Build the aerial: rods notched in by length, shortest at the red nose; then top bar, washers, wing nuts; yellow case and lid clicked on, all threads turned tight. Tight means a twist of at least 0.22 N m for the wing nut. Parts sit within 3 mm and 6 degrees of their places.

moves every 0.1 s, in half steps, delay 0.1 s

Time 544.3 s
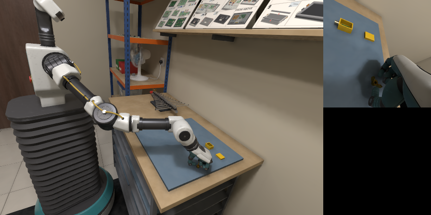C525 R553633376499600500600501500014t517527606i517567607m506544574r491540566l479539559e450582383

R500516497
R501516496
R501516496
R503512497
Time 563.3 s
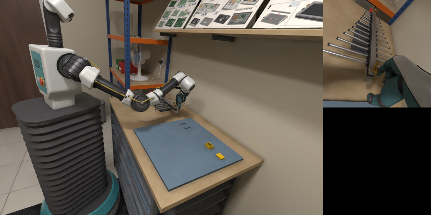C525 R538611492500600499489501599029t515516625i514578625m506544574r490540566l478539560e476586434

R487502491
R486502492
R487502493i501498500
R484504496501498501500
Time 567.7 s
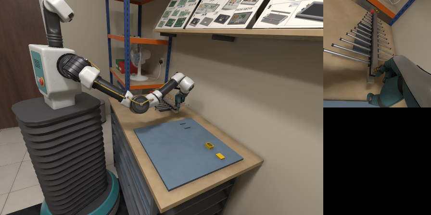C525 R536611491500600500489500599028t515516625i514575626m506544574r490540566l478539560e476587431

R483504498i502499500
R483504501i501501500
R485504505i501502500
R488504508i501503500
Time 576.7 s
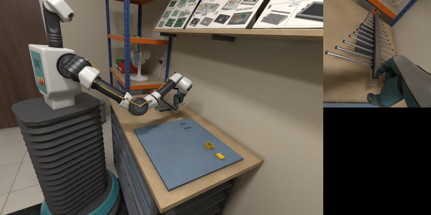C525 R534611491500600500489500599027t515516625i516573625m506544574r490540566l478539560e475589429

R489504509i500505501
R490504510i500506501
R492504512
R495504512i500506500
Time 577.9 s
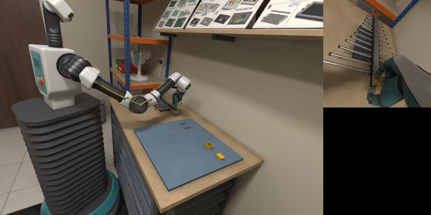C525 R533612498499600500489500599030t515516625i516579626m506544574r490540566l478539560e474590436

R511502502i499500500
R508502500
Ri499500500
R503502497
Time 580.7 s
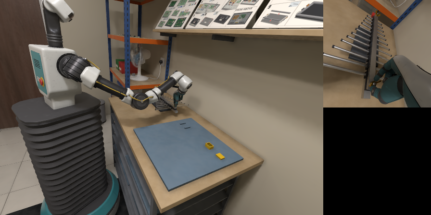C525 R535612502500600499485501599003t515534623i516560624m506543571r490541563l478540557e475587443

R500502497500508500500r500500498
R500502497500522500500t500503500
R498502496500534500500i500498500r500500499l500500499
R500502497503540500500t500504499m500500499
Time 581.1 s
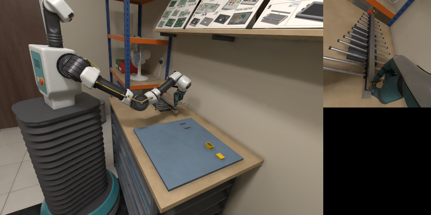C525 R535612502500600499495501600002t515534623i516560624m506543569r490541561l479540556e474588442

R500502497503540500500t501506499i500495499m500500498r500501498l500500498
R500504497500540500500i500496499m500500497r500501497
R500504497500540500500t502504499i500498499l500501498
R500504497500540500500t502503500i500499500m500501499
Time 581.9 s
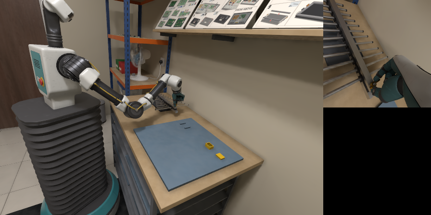C525 R535612502500600500548500587003t512534624i516560625m507544567r490541560l478541554e468598437

R500504497500540500500t503498500m500500503r500500502l500499502
R500504497500540500500r500500502l500500502
R500504497500540500500i500501500m500500502
R500504497500540500500r500500502l500500501
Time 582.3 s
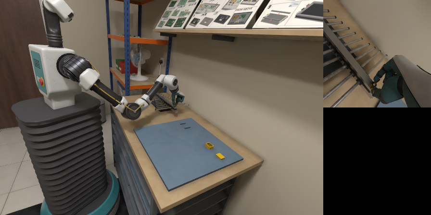C525 R535612502500600501571500571004t511532624i516560625m507543571r490541563l479540557e464602440

R500504497499540501500i499502500m500500501
R500504497499540501500m500500501l500500501
R500502497500540500500
R500502497499540499500
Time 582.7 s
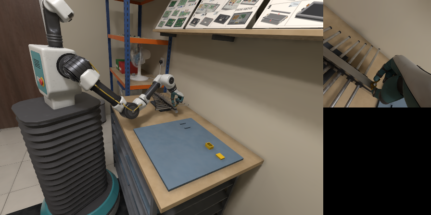C525 R535612502499600501587500549005t510532624i516560625m507543572r490541564l478540558e460604445

R500504497499540499500
R500504497500540500500
R501502496500540500500
R501502496500542500500
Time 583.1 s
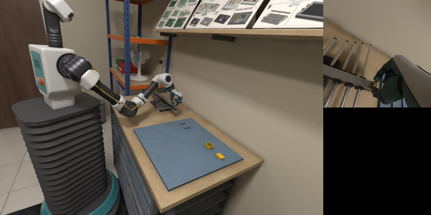C525 R535612503500600501597500523005t509532623i516561625m507543572r490541564l478540558e457604452

R500502497500536500500m500500501
R500502497500526500500
R501502496500518500500t507499501
R501502496500514500500
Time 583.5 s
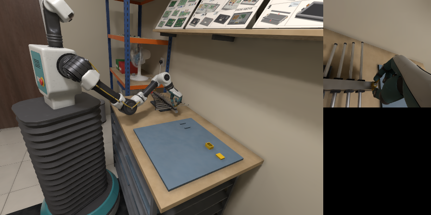C525 R535612503500600501600500502005t507532623i516561625m507543573r490541564l478540558e455603458

R500504494500514500500
R500504494500514500500
R498502496499514501500
R498502496499514501500
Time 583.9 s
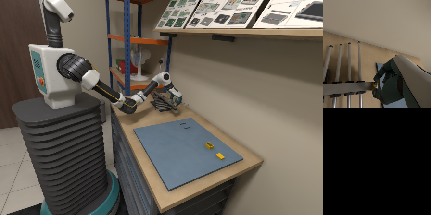C525 R535612503500600501600500493006t507531624i516560625m507543573r490541564l478540558e454603459

R500502494500516500500
R500502494500516500500
R500502494500516500500t508505500i499499500
R500502494500514500500t508502500i499501500
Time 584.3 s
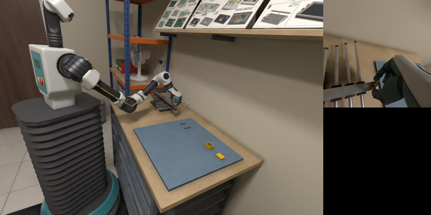C525 R535612503500600501599500484007t507530624i516561625m507543573r490541564l478540558e454602462

R500502494500514500500
R501504493500516500500
R501504493500516500500
R500504494499516501500t508504500i499499500m500500499
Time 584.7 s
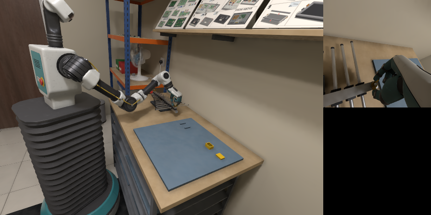C525 R535612503500600501597500475008t507529624i517561625m507543573r490541564l478540558e454601464

R500504494499516501500t509506500i499498500m500500498r500500499l501500499
R500504494500516500500i499497500m500500497r500500497l501500498
R500502494500516500500t509505500i499498500m500500497
R500504494500514500500t510504500i499499500
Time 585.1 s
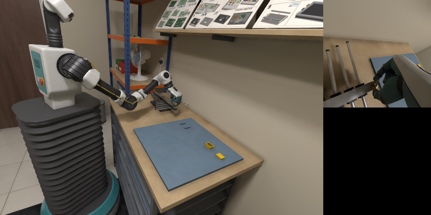C525 R535612503500600501594500466007t506530624i517560625m507543571r491541563l479540557e454599466

R500504494500514500500i499500500
R500504494500516500500t510503500m500500501r499500501
R500504494500516500500i498501500l500500501
R500502497500496500500m500500502
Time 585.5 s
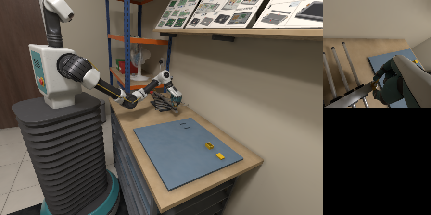C525 R535612503500600500590500457008t505529624i517560625m507543570r490541562l479540556e454598467

Rr500500501
Rl500500501
hold
hold
R500502494500488500500i499501500r500500501
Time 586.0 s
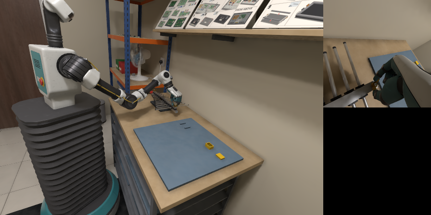C525 R535612503500600500592500461008t505529624i517561625m507543572r490541563l478540558e454598467

R500500492500474500500
R500500492501466501500t509502501m500500501
R500500492501466501500
R501498493500466500500t506502500
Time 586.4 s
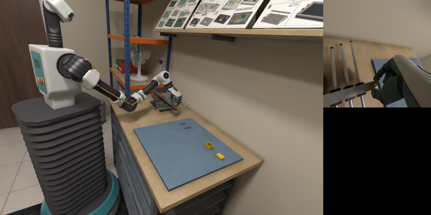C525 R535612502500600501598500479008t510530624i516561625m507543572r490541564l478540558e454600464

R501496493500468500500
R501490493500474500500
R501480496500482500500i499501500l500500501
R501472496
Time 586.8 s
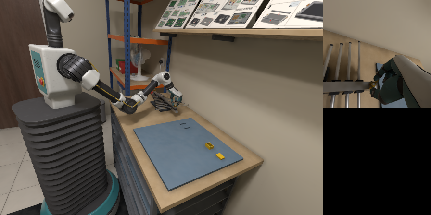C525 R535611502499600500600501499007t514530624i516562626m507543572r490541564l478540558e455602459

R501468496
R500480497t501500500i500501500m499500502r500500502l501500501
hold
hold
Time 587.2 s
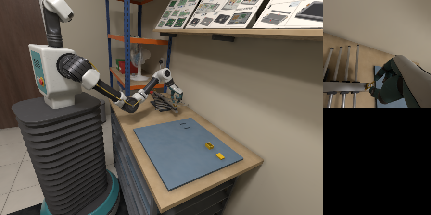C525 R535605502499600500600501501007t515531624i516563625m506543574r490541566l479540559e457600459

hold
R508504480500498500500t500493500i500506500
R518508460500494500500t500487500i500512500
R533512432501490499500i499511500
R542516414503488500500
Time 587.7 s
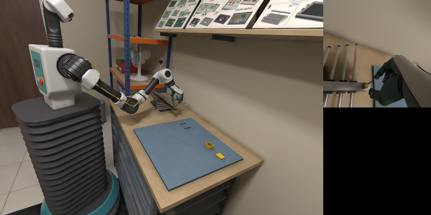C525 R536606499499600500600501503016t515525624i516569625m506543574r490541566l479540560e458601456

R549518398501486501500
R550518394500486500500
R549518392500484500500
R549518392500484500500
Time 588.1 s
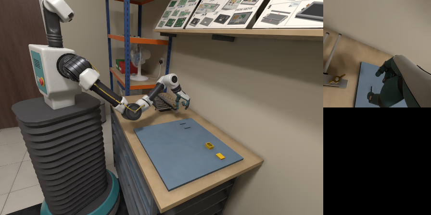C525 R545609480499600500599500512026t515518624i515575625m506543574r490541566l479540560e466601433

R550516394500484500500
R550518394501486499500
R550518394503486500500
R550520394501484501500
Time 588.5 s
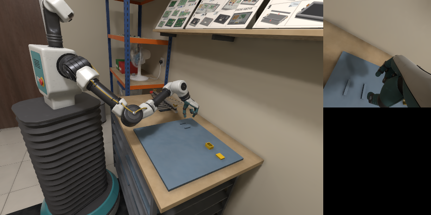C525 R555612459500600500597500523026t515518624i515575625m506543574r490541566l479540560e471592407

R549518395500484500500
R550520394501486499500
R550518391501486499500
R549520395500486500500
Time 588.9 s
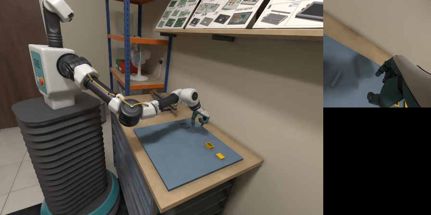C525 R565616438499600500594501533026t515518624i515575625m506543574r490541566l479540560e472579391

R547520399500486500500
R544524412500486500500
R530526435
R516526463499494499500
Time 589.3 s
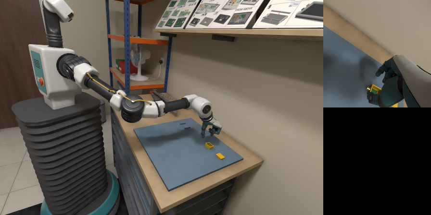C525 R575619418499600500591501542026t515518624i515575625m506543574r490541566l479540560e475574393

R508518483
hold
R501504496500500500500
hold
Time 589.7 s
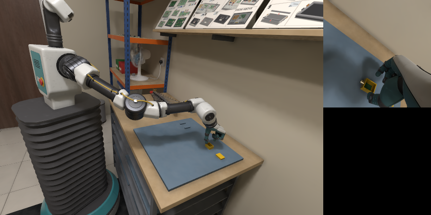C525 R577622414500600500589500545026t515518624i515575625m506543574r490541566l479540560e477575397

R500502497
R500512497
R500528497
R498540496
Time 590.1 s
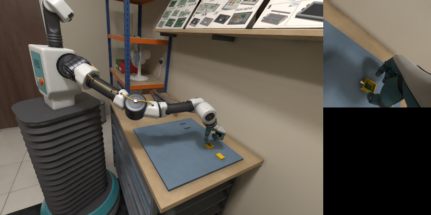C525 R577623414499600500589500545026t515518624i515575625m506543574r490541566l479540560e477575397

R500538497
R500526497499498499500
R501514499
hold
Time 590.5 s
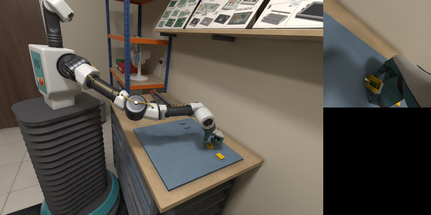C525 R577629413499600500589500545026t515518624i515575625m506543574r490541566l479540560e477577400

hold
hold
R500504497t500505500i500495500
hold
Rt500505500i500495500
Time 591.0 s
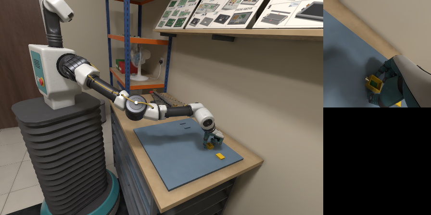C525 R577630414500600499589500546025t515519624i515574626m506543574r490541566l479540560e477577400

Rt500504500i500494500
Rt500503500
Rt500503500i500494500
Rt499504500i500494500
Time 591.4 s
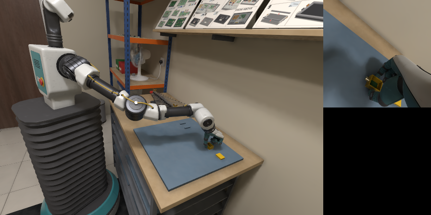C525 R577630414500600499589500546015t515525624i515568626m506543574r490541566l479540560e477577400

Ri500499499
Rt500505499i501492498r500500499
Rt502517495i503481494m500500497r500500497l500500498
Rt503527490i505471488
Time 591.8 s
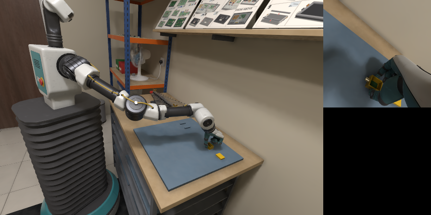C525 R577630414500600499589500546013t515527625i515566626m506543574r490541566l479540560e477577400

R500504497t503529489i505469487m500500497r500500497l500500497
Rt503530489i506469487m500500497r500500497
R500498497m500500497r500500497l501501498
R501488499m500500497r500500497l501501498
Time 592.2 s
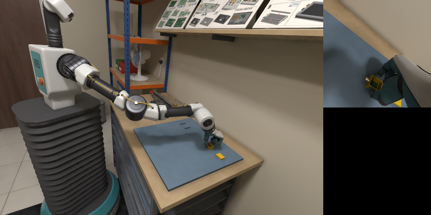C525 R577630414500600499589500546011t515528624i515565625m506544571r490541562l479540556e477577400

R496476507t503530488m500500497r500500497l500501498
R488464524501502499500
R478458547m500500497r500501497l500500498
R466452572501504501500
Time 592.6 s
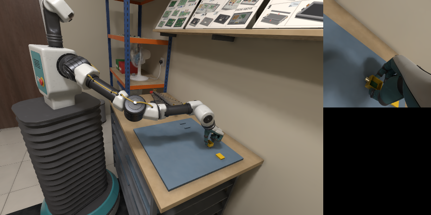C525 R576625416500600499589500545011t515528624i515564625m506544567r490541559l478541554e475576396

R459454588m500500497l500501498
R457456593501504501500
R457458593m500501498r500501499l500501499
R457458593501504501500
